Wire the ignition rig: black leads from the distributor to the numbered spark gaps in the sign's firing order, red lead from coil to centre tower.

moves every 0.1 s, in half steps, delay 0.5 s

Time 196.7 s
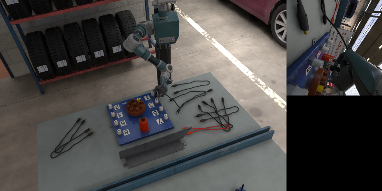C543 R495799573421537452548491413003t514535606i518561608m506546562r490544555l478542551e461727631

R503504503498504500500
R503506503496508499500
R503508503496510499500t502509496i502492495
R503506503496510499500
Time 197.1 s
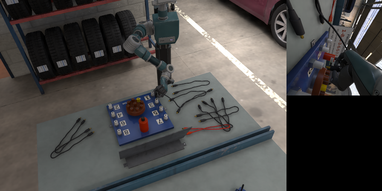C543 R495800573421542456543487411004t514534606i518561608m506546563r490544555l478542551e461728631

R503510503
R502508501t502508496i501493496
R500510502
R500510502
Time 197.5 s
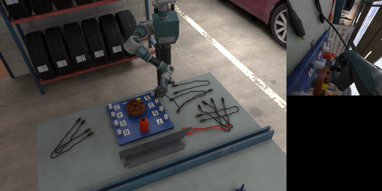C543 R495801573419542458540485409004t514534606i518561607m506546563r490544555l478542551e462729631

hold
hold
R503502503t502510495i501491495
Rt502511494i501489494
